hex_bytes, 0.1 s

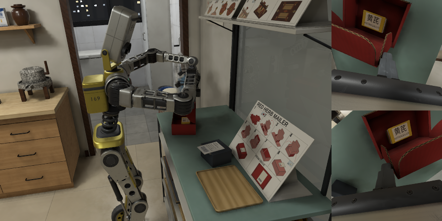R 123 564 1372, 3 97 25, 21 -25 94, 0. L 149 563 1595, -3 97 -25, 1 25 97, 0. Base. Camera 754, -2 39 92, 100 6 0

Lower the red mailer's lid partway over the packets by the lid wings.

8957E4819800800800FFF897815826800800800FFF800800800
